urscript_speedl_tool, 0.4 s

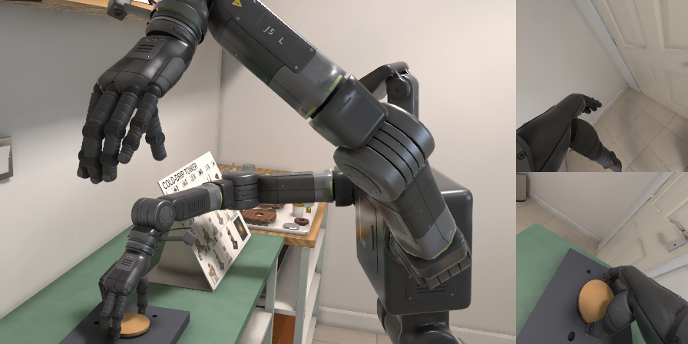R -229 556 976, -1 100 0, -39 -1 -92, 81, tips 15 -1 125, 24 94 125, 7 94 125, -10 42 58, -22 41 52. L -137 131 579, 0 100 0, 44 0 90, 96, tips 15 12 123, 21 -106 124, 4 -106 125, -13 -107 122, -28 -104 102. Base. Camera 597, 1 23 97, 100 -6 0

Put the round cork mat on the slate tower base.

speedl(in_tool([-0.001, 0.000, -0.005, 0.00, 0.00, 0.00]), a=5) # right
rq_move(34) # right
set_thumb([0.000, -0.024, -0.003]) # right
set_index([0.000, 0.012, -0.003]) # right
set_middle([0.000, 0.011, 0.000]) # right
set_ring([0.000, 0.000, 0.000]) # right
set_little([0.000, 0.000, 0.000]) # right
speedl(in_tool([0.000, 0.000, 0.000, 0.00, 0.00, 0.00]), a=5) # left
rq_move(0) # left
set_thumb([0.000, 0.000, 0.000]) # left
set_index([0.000, 0.000, 0.000]) # left
set_middle([0.000, 0.000, 0.000]) # left
set_ring([0.000, 0.000, 0.000]) # left
set_little([0.000, 0.000, 0.000]) # left
set_base([0.000, 0.000, 0.000])
